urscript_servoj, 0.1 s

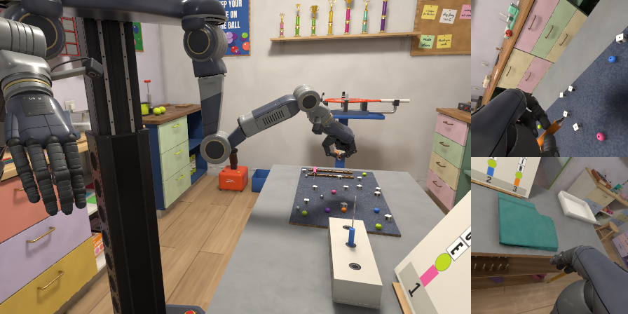R joints 82 29 -75 140 29 -104 18, 355 -239 250, 0 0 -100, 100 0 0, 96, tips 15 -12 123, 21 106 124, 4 106 125, -13 107 122, -28 104 102. L joints 33 8 13 107 -18 -75 -14, 322 538 136, -27 29 -92, -74 -67 0, 0, tips 17 -37 106, 18 -59 107, 7 -44 64, -10 -43 58, -21 -41 52. Torso joints 667. Base. Camera 833 -312 412, -74 61 -28, 64 77 -2
servoj([1.4398, 0.5082, -1.3023, 2.4392, 0.5022, -1.8189, 0.3179]) # right
rq_move(0) # right
set_thumb([0.015, -0.012, 0.123]) # right
set_index([0.021, 0.106, 0.124]) # right
set_middle([0.004, 0.106, 0.125]) # right
set_ring([-0.013, 0.107, 0.122]) # right
set_little([-0.028, 0.104, 0.102]) # right
servoj([0.5719, 0.1420, 0.2310, 1.8672, -0.3161, -1.3098, -0.2444]) # left
rq_move(255) # left
set_thumb([0.017, -0.037, 0.106]) # left
set_index([0.018, -0.059, 0.107]) # left
set_middle([0.007, -0.044, 0.064]) # left
set_ring([-0.010, -0.043, 0.058]) # left
set_little([-0.021, -0.041, 0.052]) # left
set_torso([0.667])
set_base([0.000, 0.000, 0.0000])

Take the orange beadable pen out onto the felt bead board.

servoj([0.6748, 0.1396, 0.3036, 1.8219, -0.1872, -1.2121, -0.4327]) # left
set_thumb([0.017, -0.041, 0.104]) # left
set_index([0.019, -0.056, 0.107]) # left
